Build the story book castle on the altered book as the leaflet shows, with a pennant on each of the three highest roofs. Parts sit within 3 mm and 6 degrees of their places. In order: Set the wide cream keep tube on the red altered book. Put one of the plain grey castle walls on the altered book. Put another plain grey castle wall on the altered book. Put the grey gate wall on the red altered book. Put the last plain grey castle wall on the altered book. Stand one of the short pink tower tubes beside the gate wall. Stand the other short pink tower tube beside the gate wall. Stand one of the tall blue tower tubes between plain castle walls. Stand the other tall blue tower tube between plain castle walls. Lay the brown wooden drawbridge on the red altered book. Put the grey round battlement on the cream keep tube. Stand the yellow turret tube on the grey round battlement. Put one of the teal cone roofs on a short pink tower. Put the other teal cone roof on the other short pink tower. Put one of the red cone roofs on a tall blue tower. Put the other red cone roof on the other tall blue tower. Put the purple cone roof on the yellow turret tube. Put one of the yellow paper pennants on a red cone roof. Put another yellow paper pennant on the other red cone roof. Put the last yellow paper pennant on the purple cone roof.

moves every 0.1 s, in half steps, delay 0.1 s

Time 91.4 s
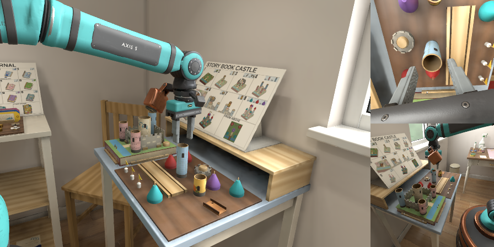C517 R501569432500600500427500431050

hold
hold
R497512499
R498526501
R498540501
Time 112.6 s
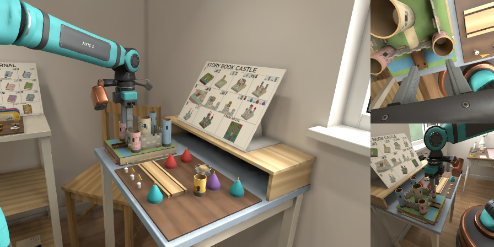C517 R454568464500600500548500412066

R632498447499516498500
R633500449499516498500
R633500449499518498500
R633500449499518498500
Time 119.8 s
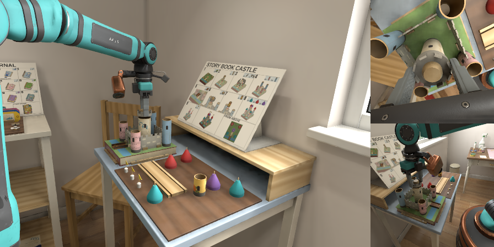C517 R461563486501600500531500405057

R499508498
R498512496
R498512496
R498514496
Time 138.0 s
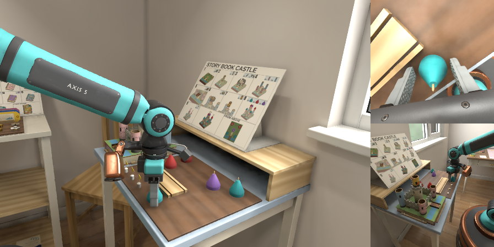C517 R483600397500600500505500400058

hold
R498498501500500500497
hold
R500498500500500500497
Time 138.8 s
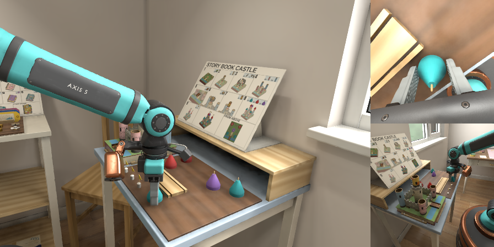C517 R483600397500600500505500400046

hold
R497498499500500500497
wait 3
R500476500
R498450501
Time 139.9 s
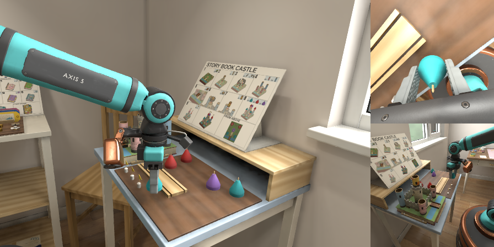C517 R482586399500600500505500400042

R459394584
R450412602
R441436617500500500500
R437454626
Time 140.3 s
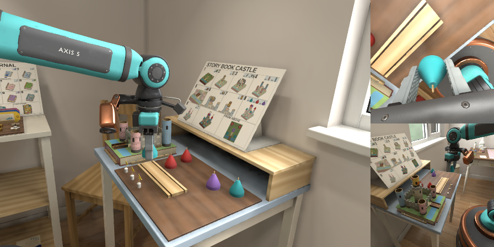C517 R476569412500600500505500400042

R435472632
R434484634
R433494637
R433496637501498502500
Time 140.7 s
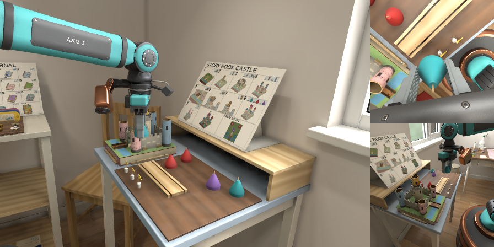C517 R466564434501600499505499400042

R433500637
R432500635
R432500635
R432500635
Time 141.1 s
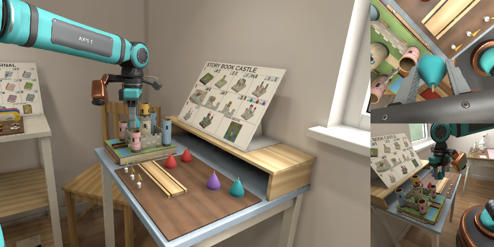C517 R455564456500600498506498400042

R433500637500500500500
R434504634
R437512626
R444524609
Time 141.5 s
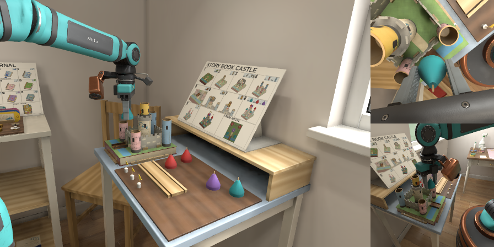C517 R445564478501600498505497400042

R459536576
R476540543
R490530516
hold
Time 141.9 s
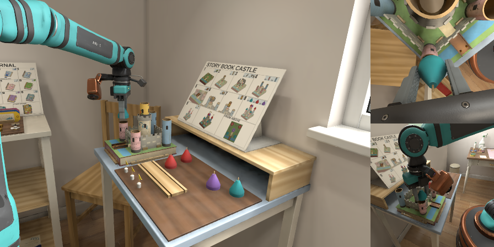C517 R439570491501600498505498400042

hold
hold
hold
R499500498
R501504497
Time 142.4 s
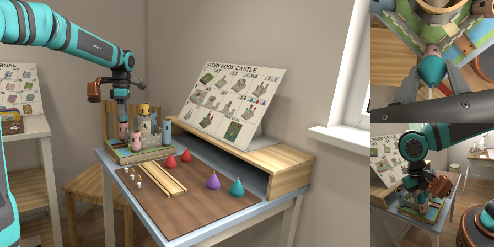C517 R438571491500600498506498400042

R501508497
R499512498
R499512498
R499514498
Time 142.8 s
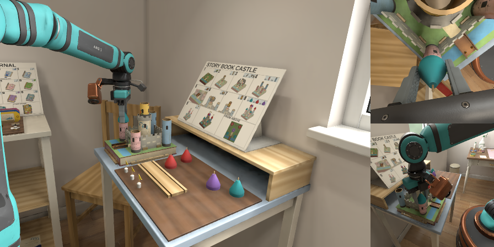C517 R439573491500600498506498400042

R499512498
R498512496
hold
R498504496
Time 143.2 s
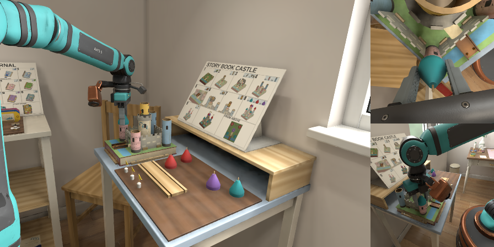C517 R439576491500600498506498400043

hold
hold
R499500498
R499498498500500500510
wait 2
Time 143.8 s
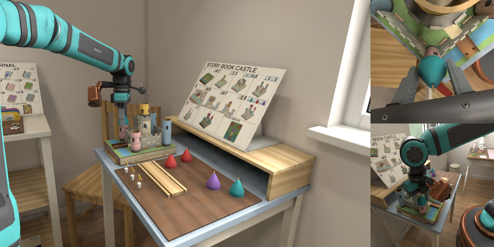C517 R439576491500600498506498400053

hold
R499494498
R499476498
R499450498
R502414495
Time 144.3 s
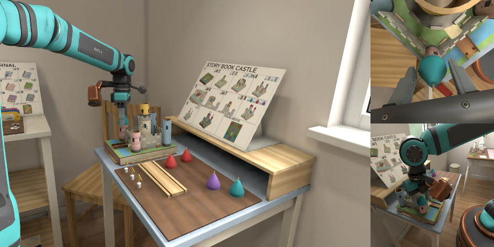C517 R439573491500600498506498400053

R510386488
R529374473501500497500
R552380457501500493500
R576404436500500491500
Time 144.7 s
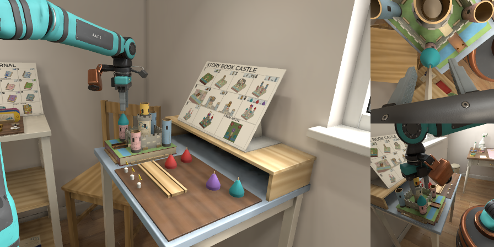C517 R443554488501600499506499400053

R596430422502500490505
R607458413500500491500
R614478409500500491500
R616490406499500489500
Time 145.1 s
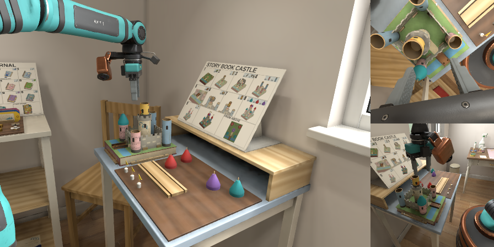C517 R459545475506600499506499400058

R617496407499500489500
R616498406501500488500
R616498404502502490500
R618500405502502490500
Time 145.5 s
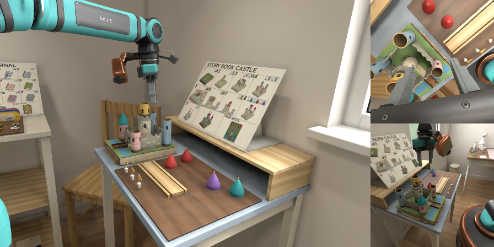C517 R478545460511599500506500400058

R618500405500500491500
R618500405499500489500
R616500406499500489500
R616498406499502489500
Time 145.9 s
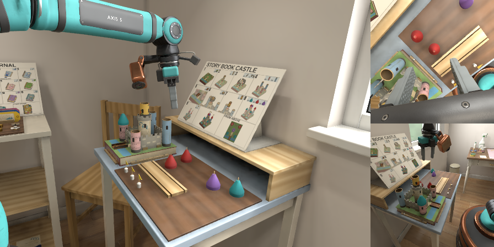C517 R497545445515599501506500400058

R616500406499502489500
R616506406499500489500
R617512407499500489500
R614526409499500489500
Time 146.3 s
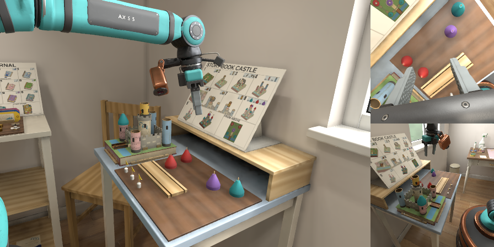C517 R516546430520598501506500400058

R611540413499500489500
R604562416501500488500
R595580425501500488500
R579602437
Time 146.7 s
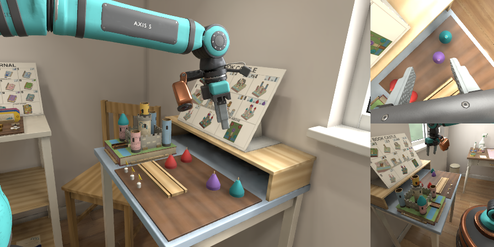C517 R534554416526597502506501400058

R562616450500502491500
R543624466500502491500
R527618478
R512596488
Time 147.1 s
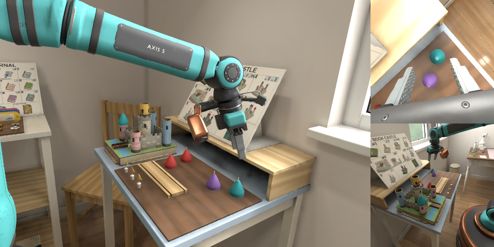C517 R543573409530595502505501400058

R504570494
R501540497499500498500
hold
hold
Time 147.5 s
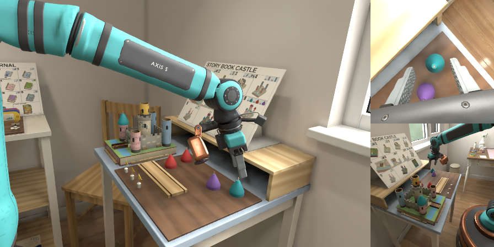C517 R544583409531595502505500400058

hold
hold
R499512498
R499530498
R499552498
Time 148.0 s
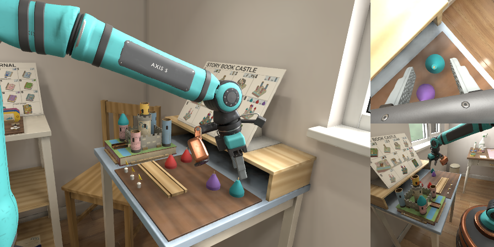C517 R544585409531595502505500400058

R499562498
R499562498
R499554498
R497544499
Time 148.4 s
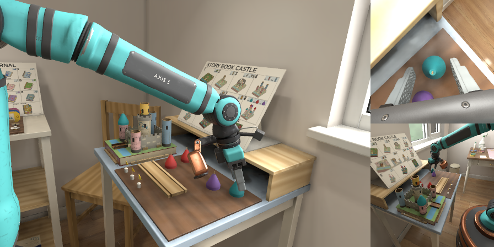C517 R544595408531595502505500400058

R497530499
R497516499
hold
hold
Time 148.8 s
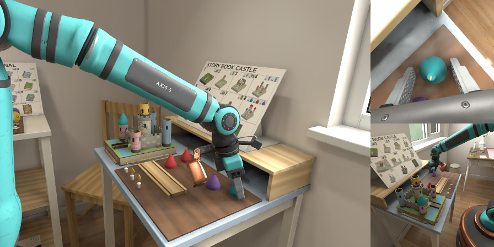C517 R544599408531595502505500400058

R497498499500500500497
hold
R498498501500500500497
R500498500
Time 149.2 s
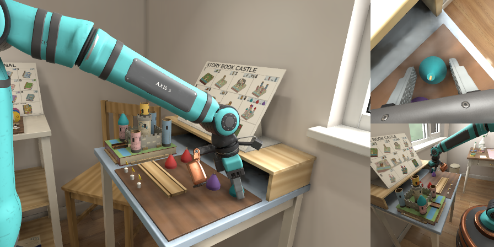C517 R544599408531595502505500400052

R500498500500500500497
hold
R497498499500500500497
hold
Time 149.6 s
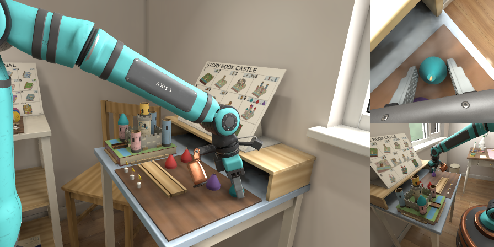C517 R544599408531595502505500400046

R497498499500500500497
hold
R499498498502500499497
hold
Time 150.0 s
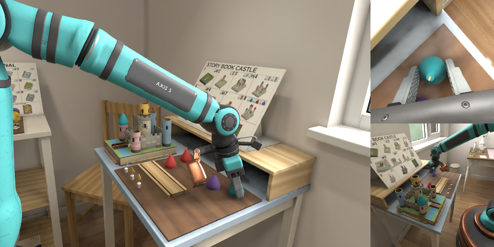C517 R544599408531595502505500400043

hold
hold
R498476501
R498450501
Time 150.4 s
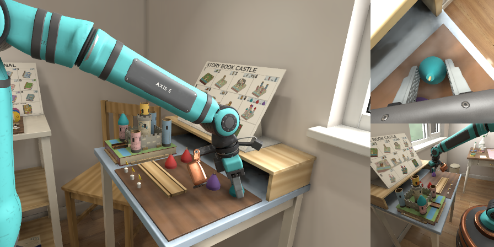C517 R544599408531595502505501400042

R491410504
R480384510
R461372521
R443376534
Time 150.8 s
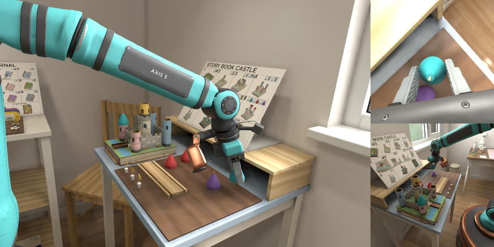C517 R541583410531595502505501400042

R422392549
R406410559
R390434567
R381452571
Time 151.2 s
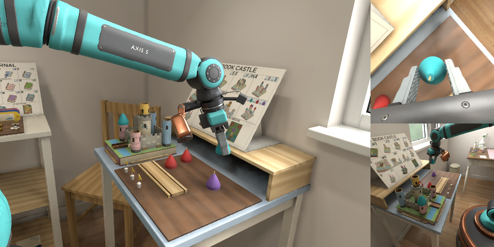C517 R528567419531595502505500400042

R377472576
R375484576
R373494577
R373496577
